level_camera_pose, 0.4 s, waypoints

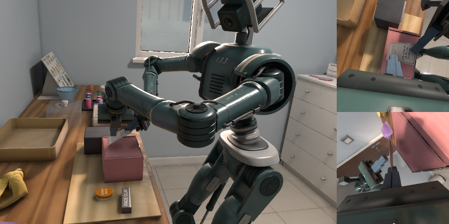R -119 386 960, -29 22 -93, 36 93 10, 0. L -164 378 906, -15 86 48, 97 3 25, 0. Base. Camera 545, 2 31 95, 100 -7 0
R470596490471522407536593510000 L459595476485586548597503525000 B500500500

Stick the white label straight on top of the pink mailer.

R471601490468521407535593509000 L458597479485586548597503525000
